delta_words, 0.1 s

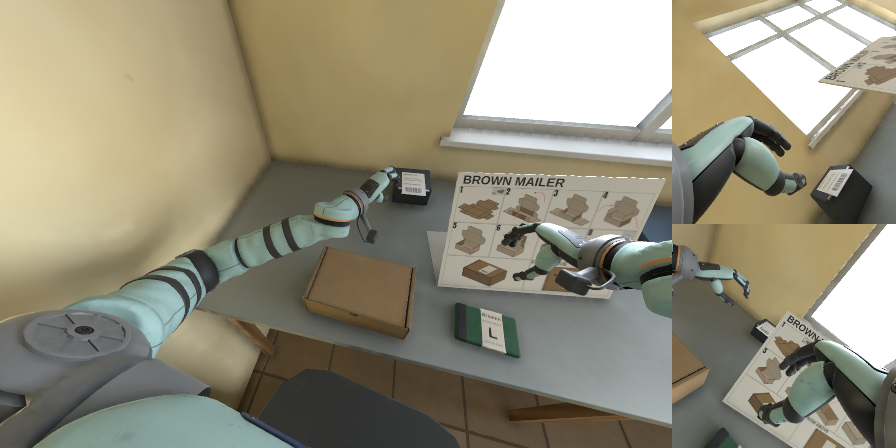R 300 364 227, -19 97 16, 16 -14 98, 52, tips 12 7 104, 18 72 106, 3 72 105. L 124 403 462, 52 64 56, -44 77 -47, 35, tips 13 -15 104, 18 -63 105, 4 -63 105. Base. Head 21 44. Camera 606, -2 76 65, 100 3 0

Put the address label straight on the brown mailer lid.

R left 1 near 1 tipaway 0 open 1t500500500i500500499m500500500 L left 1 near 1 tipaway 0 open 1t500500500i500500500m500500500 B540519460 E501500
